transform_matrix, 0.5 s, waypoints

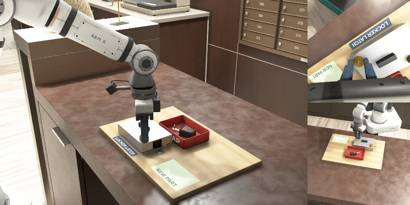R 428 -297 69, -1 0 -100, 78 62 -1, 25. Camera -272 -832 560, 74 53 -40, 57 -82 -2
matrix: -0.621 0.784 -0.009 0.428 0.784 0.621 -0.002 -0.297 0.004 -0.008 -1.000 0.069; gripper: 0.025

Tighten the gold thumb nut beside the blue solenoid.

matrix: -0.349 0.937 -0.009 0.428 0.937 0.349 0.001 -0.297 0.004 -0.008 -1.000 0.069; gripper: 0.000
